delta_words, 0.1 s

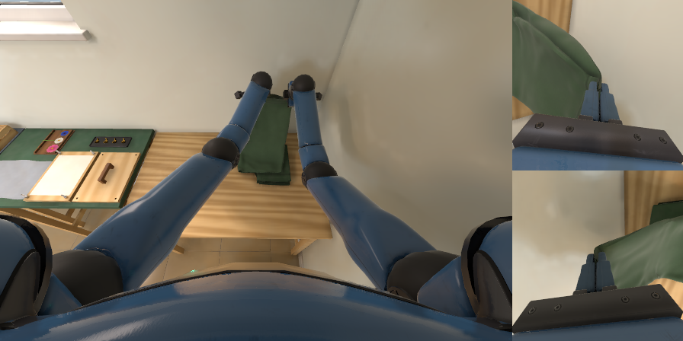R 156 523 728, -2 72 69, 2 69 -72, 6. L 7 524 749, -5 72 69, -6 -70 72, 6. Base. Head 0 57. Camera 1755, 0 84 54, 100 0 0

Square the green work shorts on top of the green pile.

R up 2 away 1 tipaway 0 close 3 L up 2 away 1 tipleft 1 close 3 B500500500
